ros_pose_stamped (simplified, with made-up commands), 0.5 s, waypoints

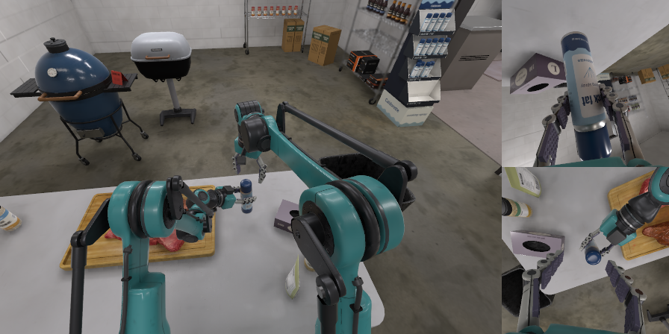R 596 -71 331, 0 -1 -100, 57 82 -1, 84. L 639 -70 157, 43 -74 -53, 87 50 0, 51. Camera 57 -10 922, 70 -9 -71, -12 -99 0
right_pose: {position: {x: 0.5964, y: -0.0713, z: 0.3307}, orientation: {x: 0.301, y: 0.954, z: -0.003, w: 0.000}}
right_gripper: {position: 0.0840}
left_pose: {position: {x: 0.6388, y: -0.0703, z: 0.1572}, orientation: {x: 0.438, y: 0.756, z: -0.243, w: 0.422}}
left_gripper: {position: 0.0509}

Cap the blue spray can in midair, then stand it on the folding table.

right_pose: {position: {x: 0.5171, y: -0.1142, z: 0.3352}, orientation: {x: 0.301, y: 0.954, z: -0.002, w: 0.000}}
left_pose: {position: {x: 0.6457, y: -0.0723, z: 0.1086}, orientation: {x: 0.440, y: 0.757, z: -0.238, w: 0.420}}
left_gripper: {position: 0.0413}
